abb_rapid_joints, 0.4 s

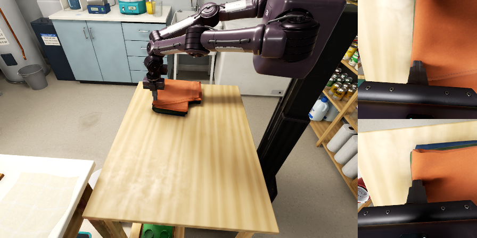R joints 80 0 -123 29 -64 23 26, 633 -131 861, 0 0 -100, -98 -18 0, 0. L joints 81 -11 -126 30 -63 23 60, 603 20 860, 0 0 -100, -98 -18 0, 0. Torso joints 808. Base. Camera 258 837 1505, 18 -71 -68, -97 -25 1
T_ROB_R: MoveAbsJ [80.5,0.0,-122.7,28.7,-63.9,22.6,26.3], vmax, fine, tool0;
T_ROB_R: g_MoveTo 0.0;
T_ROB_L: MoveAbsJ [80.8,-10.9,-125.6,30.1,-62.8,23.2,60.2], vmax, fine, tool0;
T_ROB_L: g_MoveTo 0.0;
Set_torso [808.5];
Set_base [0.0,0.0,0.0];

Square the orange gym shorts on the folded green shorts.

T_ROB_R: MoveAbsJ [80.7,0.8,-122.1,30.1,-63.9,21.6,26.6], vmax, fine, tool0;
T_ROB_R: g_MoveTo 0.3;
T_ROB_L: MoveAbsJ [81.2,-9.9,-124.7,31.9,-62.9,22.1,60.5], vmax, fine, tool0;
T_ROB_L: g_MoveTo 0.1;
